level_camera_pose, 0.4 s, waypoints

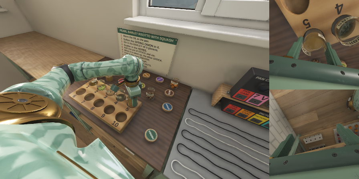R 422 584 -519, 1 100 0, -77 1 64, 110. L -13 420 341, 0 100 0, -35 0 94, 55. Base. Head 40 45. Camera 1312, 0 71 71, 100 0 0
R606646120501600500423501564110 L497605335500600500465500594055 B500500500 E500500

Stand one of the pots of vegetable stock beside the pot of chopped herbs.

L497606335500600500465500594068
